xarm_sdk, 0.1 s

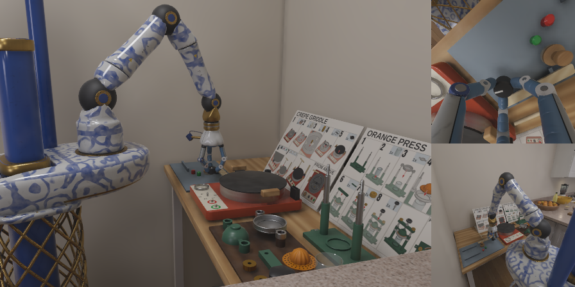R 464 -48 66, 0 0 -100, 100 6 0, 28, tips 0 -22 146, 20 11 146, -18 11 146. Base. Camera -349 -1110 462, 60 77 -22, 79 -62 0
arm.set_servo_cartesian([463.7, -48.1, 66.3, 179.8, 0.2, 93.3])
arm.set_gripper_position(165)
arm.move_thumb(0.0, -21.6, 145.7)
arm.move_index(19.7, 11.1, 145.7)
arm.move_middle(-18.3, 10.6, 145.7)
base.move(0.0, 0.0, 0.0)

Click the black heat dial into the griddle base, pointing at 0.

arm.set_servo_cartesian([442.5, -72.4, 71.9, 180.0, 0.0, 108.4])
arm.set_gripper_position(78)
arm.move_thumb(0.0, -3.8, 137.2)
arm.move_index(-2.6, -1.4, 133.1)
arm.move_middle(3.7, -1.8, 132.6)
